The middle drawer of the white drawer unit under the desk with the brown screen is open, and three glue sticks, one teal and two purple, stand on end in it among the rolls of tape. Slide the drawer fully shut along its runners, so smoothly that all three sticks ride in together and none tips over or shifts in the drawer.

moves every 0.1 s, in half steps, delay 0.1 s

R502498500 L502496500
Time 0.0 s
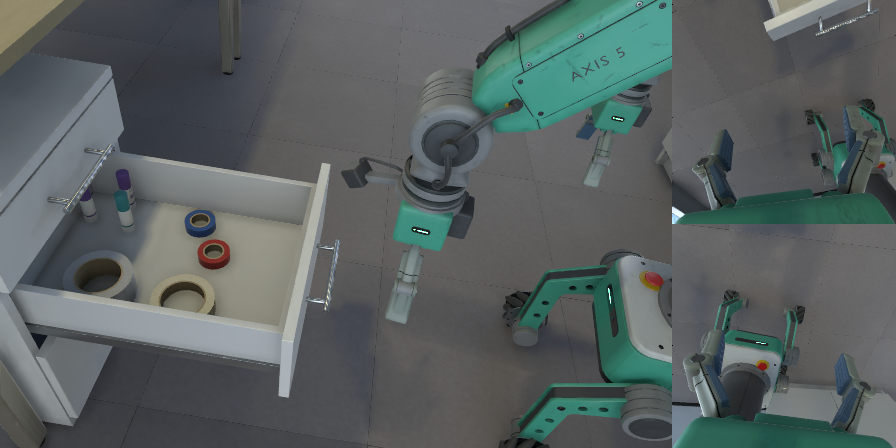C545 R619631432500600500524500597116e628517491 L533619352500600500524500597116e596508339

B502499500
B509497501
R500498502 B518493503
B527490505
B536487507
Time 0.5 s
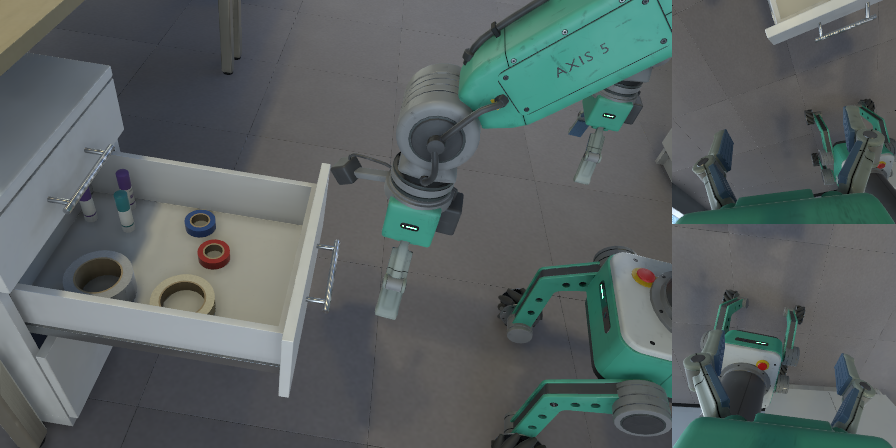C545 R615631434500600500523500597116e624517493 L528619354500600500523499597116e593508341

B544484508
B550482508
B555480509
B560479510
B565477511
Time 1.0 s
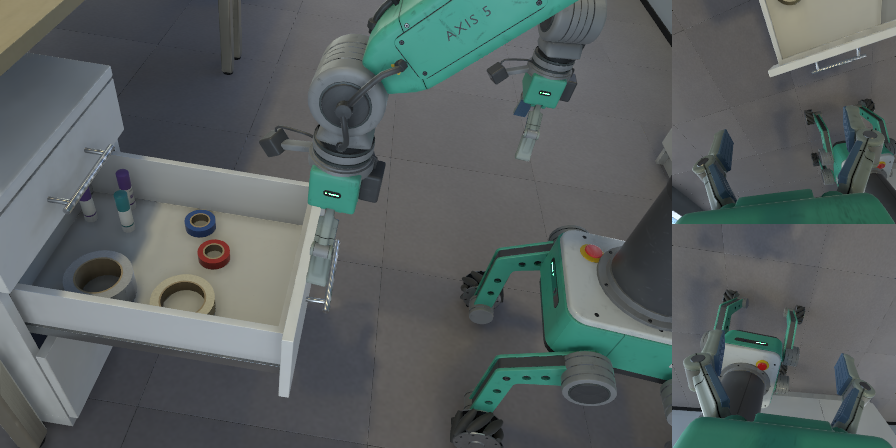C545 R591631447500600500520500598116e601517505 L507619364500600500520500598116e573508352

L500498502 B567477511
B567476512
B566476512
B565477511
B563478510
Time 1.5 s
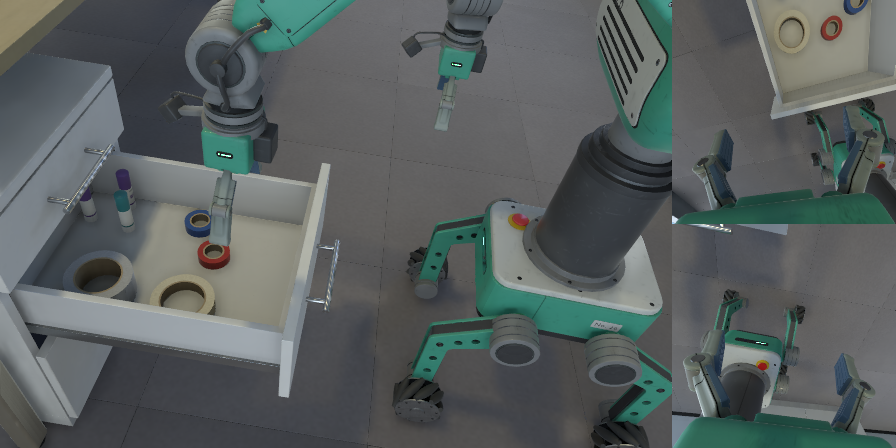C545 R558631462500600500516500599116e565517521 L477619377500600500516500599116e544509367

B558479510
B552481509
B546483508
B539486507
B531489505
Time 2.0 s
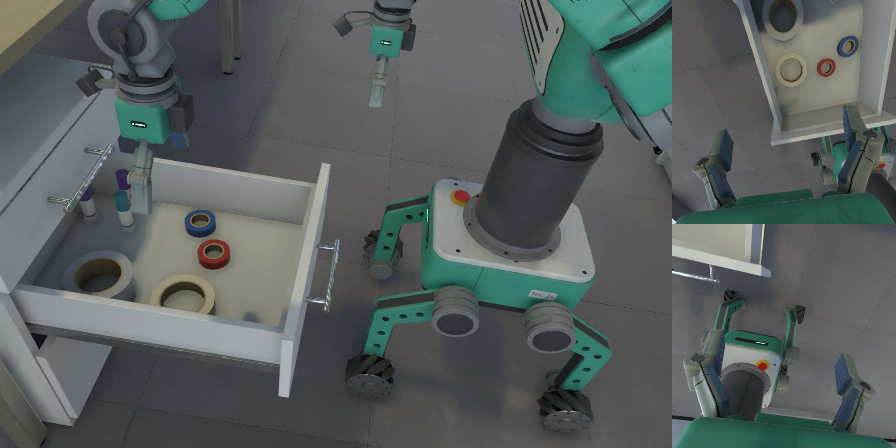C545 R530631475500600500513500599116e534517534 L453619386500600500513500599116e519508379

B523492504
B513495502
hold
hold
hold
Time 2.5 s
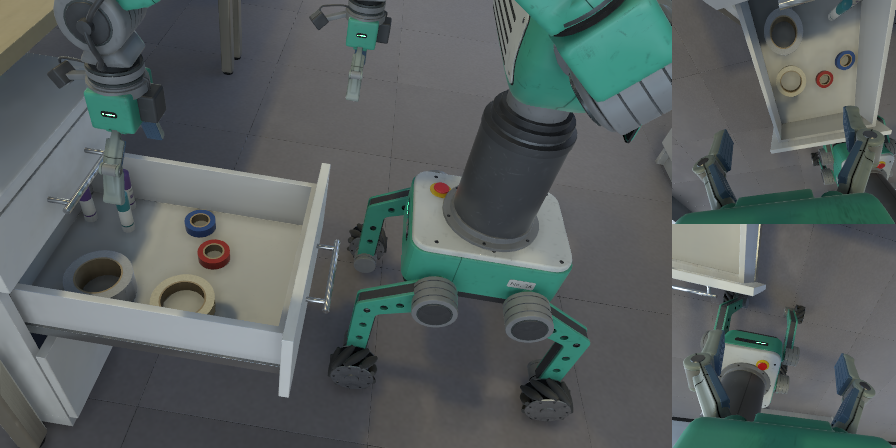C545 R522631478500600500512500599116e523517538 L445619389500600500512500599116e509508383

hold
hold
hold
L522508504500492500460
L545522509502484500460
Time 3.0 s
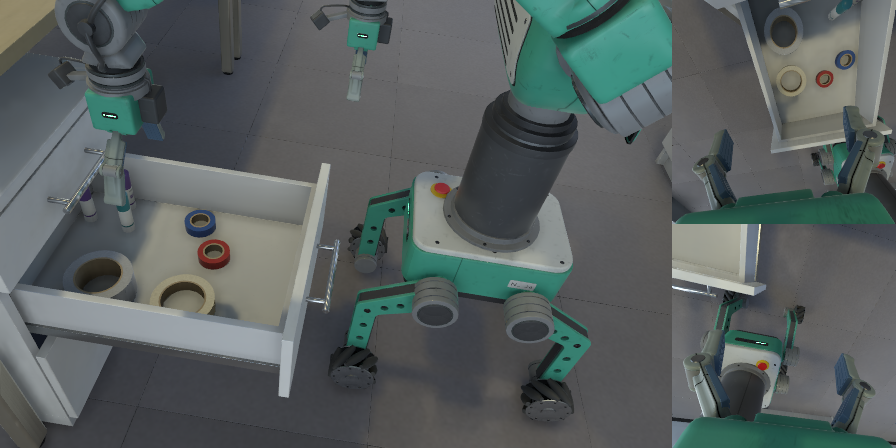C545 R522631478500600500512500599116e523517538 L446619389500600500511500599116e510509383

L568536515504476502460
L582542518504472502500
L594548516502468500460
L604550515502466498460
L608550515504466496460
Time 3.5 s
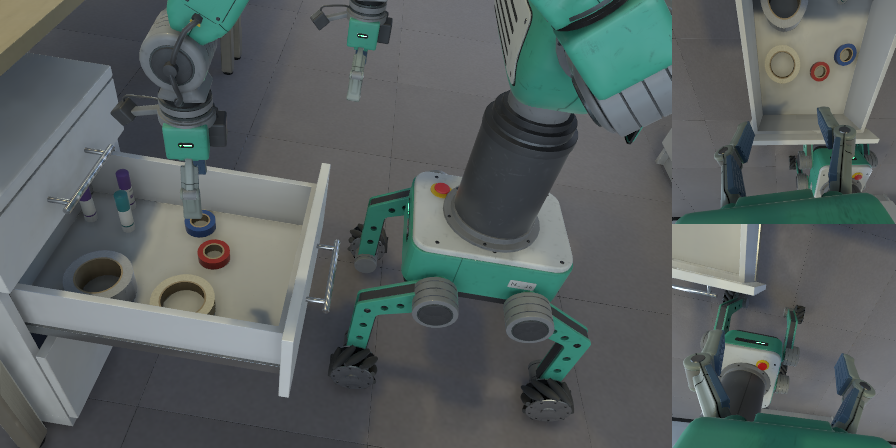C545 R522631478500600500512500599116e523517538 L466631392499600503487497599076e513505387

L610550515504468496460
L608550511502466496460
L608550511502466496475
L608550511502466498500
L605552509502464498500
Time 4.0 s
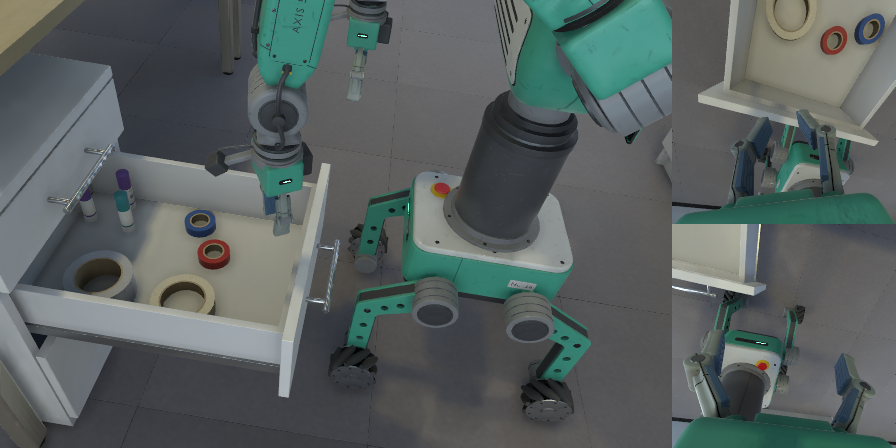C545 R522631478500600500512500599116e523517538 L494645396501600505457496590034e512507389

L602556510504464500500
L596560512504462504500
L584564515505460508500
L568566519507460513500
L550568521510462519500
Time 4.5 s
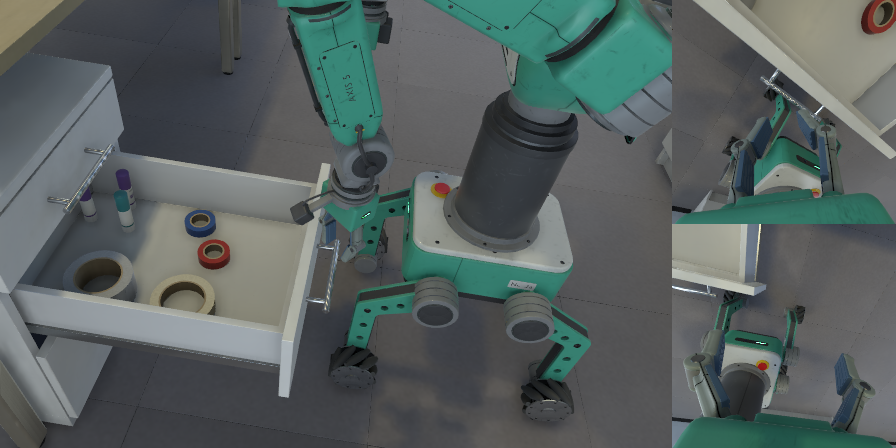C545 R522631478500600500512500599116e523517538 L519661399496600508429491569034e501524379

L532566523511464525500
L519562524513466531500
L508554523514466535500
L500546520516468537500
L496538519514470539500
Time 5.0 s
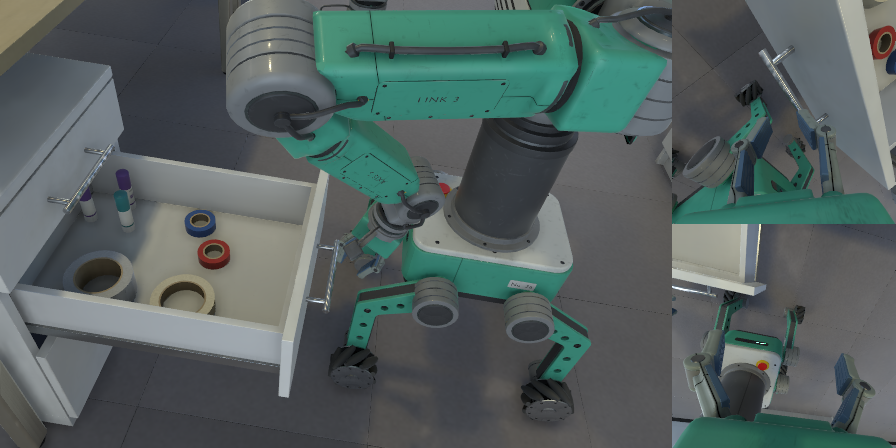C545 R522631478500600500512500599116e523517538 L525678405468594513415466541034e494563365

L495528515514472541500
L495516511514474543500
L497506506512476543500
L500500502510480539500
L502496502509484531500
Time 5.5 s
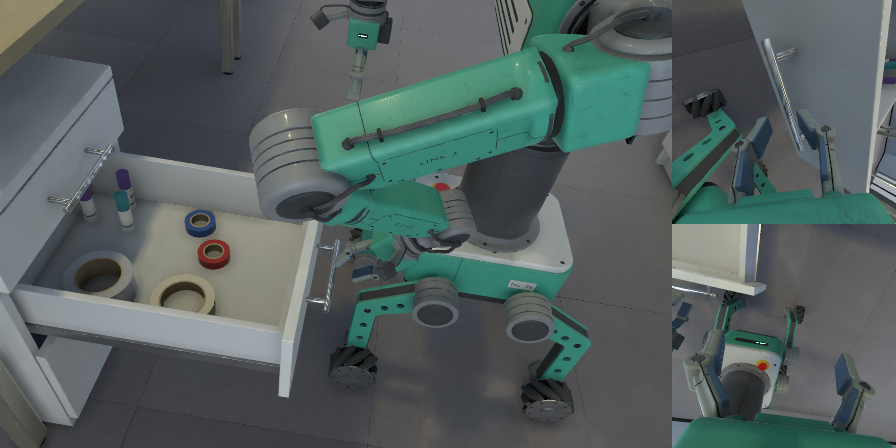C545 R522631478500600500512500599116e523517538 L525684407435575511427434515034e500593366

L502494500506488523500
L502494500503494514500
hold
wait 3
L500496500
L500494500
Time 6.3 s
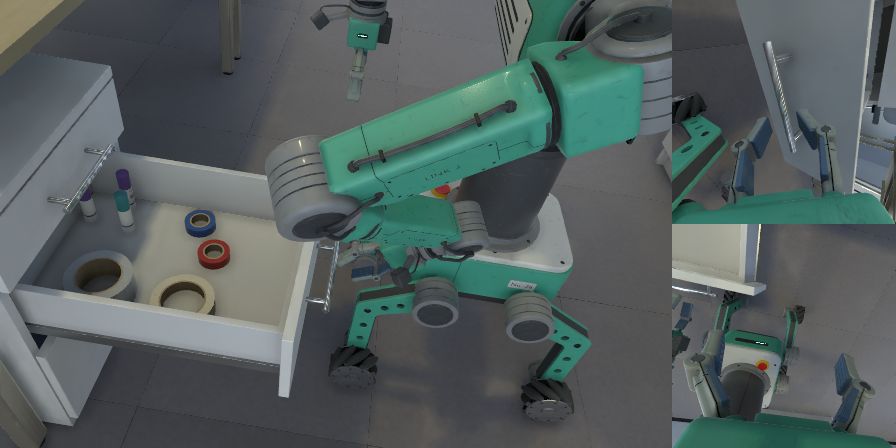C545 R522631478500600500512500599116e523517538 L525684407424564509436424507034e504603368

hold
hold
L500498502
hold
L494504501
L482516502500500502500
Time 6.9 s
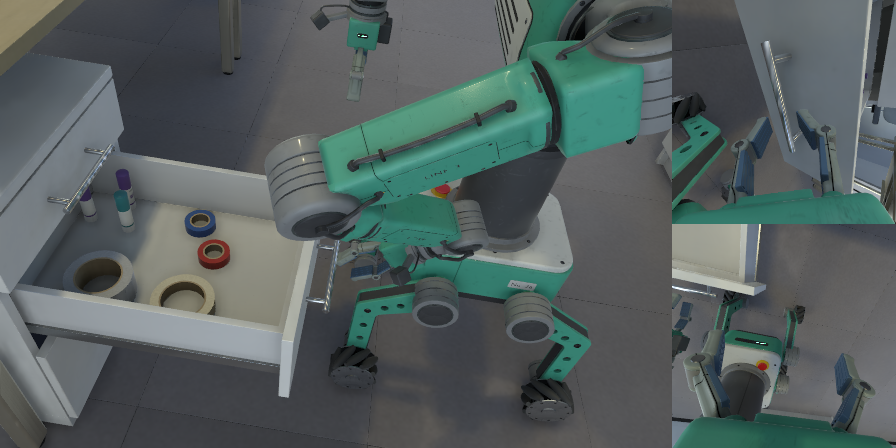C545 R522631478500600500512500599116e523518538 L525683407424565509436424507034e504603369

L474526501
L472526503
L476520502500500500492
L482514502
L488508501
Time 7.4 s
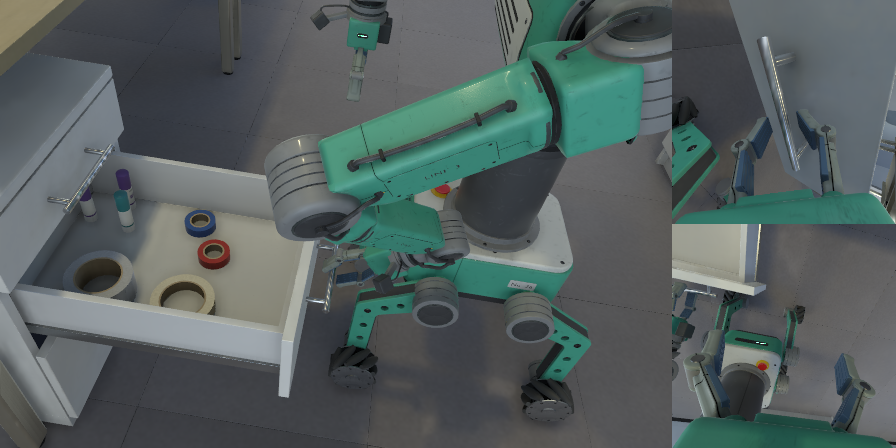C545 R522631478500600500512500599116e523518538 L518690408423564509437423507034e504603368

hold
hold
hold
L502496500498500500474
hold
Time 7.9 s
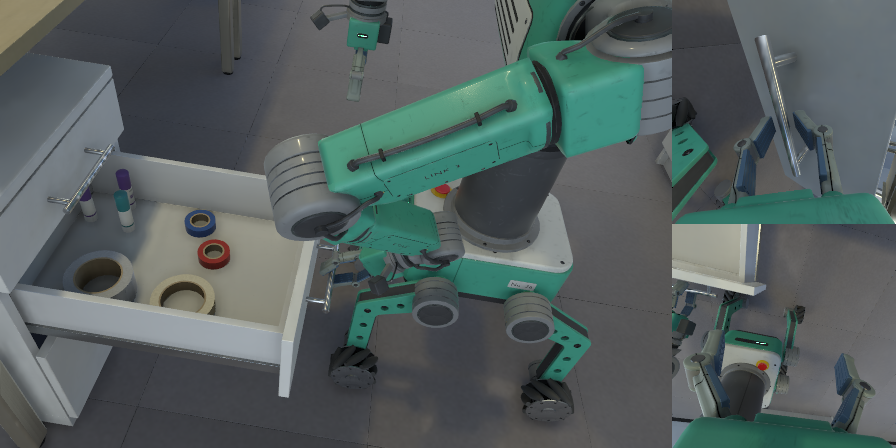C545 R522631478500600500512500599116e523517538 L517691408424564509437423507022e504602368

L502496500500500500500
L502498500
L498498500
L490496503
L478496504
L464494506
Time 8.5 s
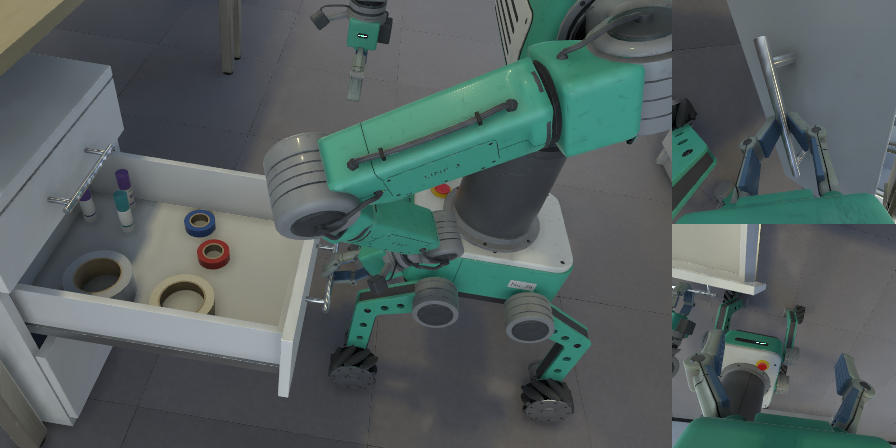C545 R522631478500600500512500599116e523517538 L516691408424564509436423508009e503602368

L452492507
L441490508
L429490509
L417488511e482454500
L407488512
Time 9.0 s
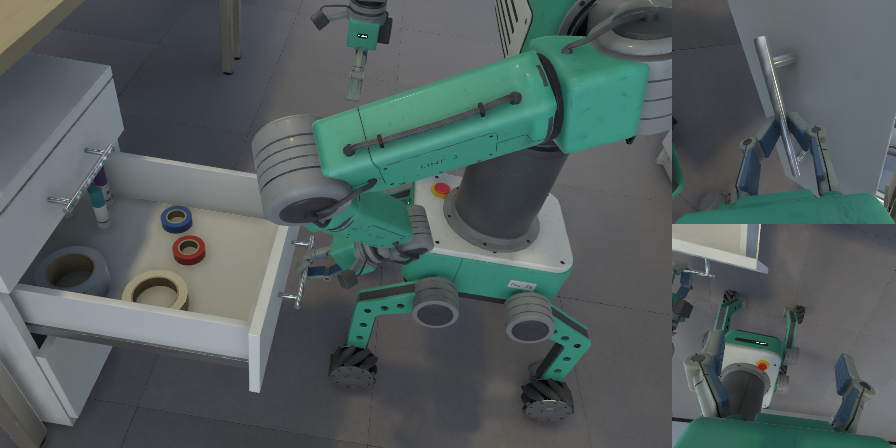C545 R522631478500600500512500599116e523517538 L503691410424565509436424508009e500595367

L397486513
L393486513
L393486513
L397486513
L399486514
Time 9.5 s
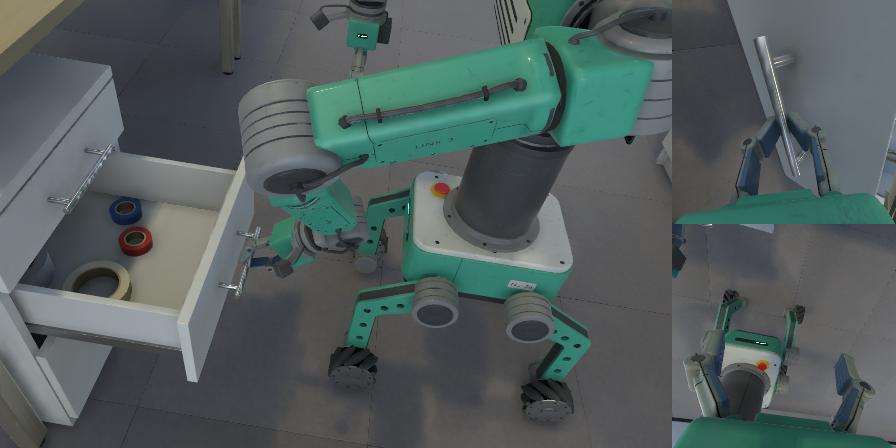C545 R522631478500600500512500599116e523517538 L475690413424565509435424508009e497585367

L397486515
L399486514
L399486514
L401484514
L405484514
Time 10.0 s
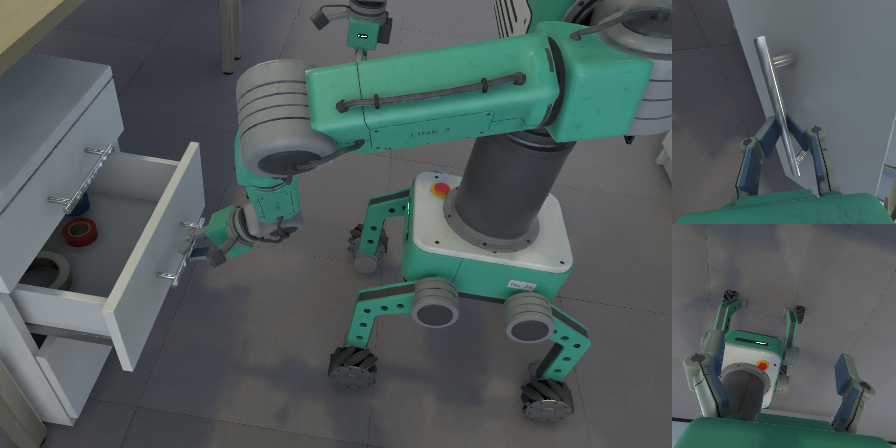C545 R522631478500600500512500599116e523517538 L448690416424565509435424508009e496581370

L411484513
L421484512
L431484511
L443486510
L451486509
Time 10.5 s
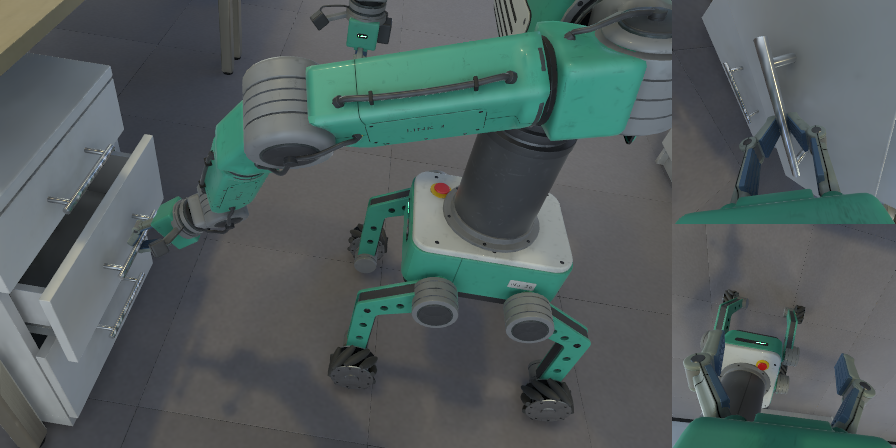C545 R522631478500600500512500599116e523517538 L425690419424565509436424508009e496583377

L463486508
L471488507
L478488504
L483488506
L486488505
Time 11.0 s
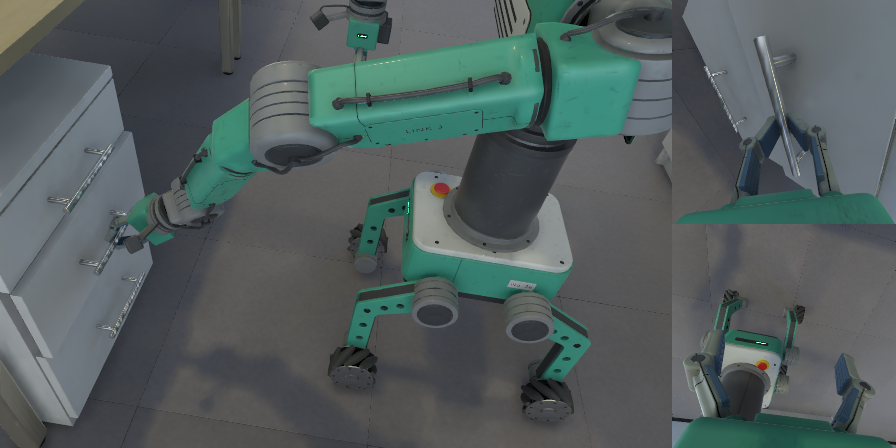C545 R522631478500600500512500599116e523517538 L416690420424565509436424507009e497587382

L492488505
L498490504
L502490504
L498490504
L496490502
